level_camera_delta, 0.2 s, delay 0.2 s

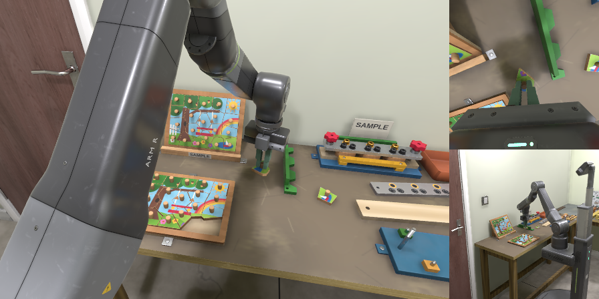R 118 461 555, 0 100 0, 90 0 -43, 10. Base. Camera 1331, 1 60 80, 100 -2 0

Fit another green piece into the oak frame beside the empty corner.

R469499471500464500490 B500500500
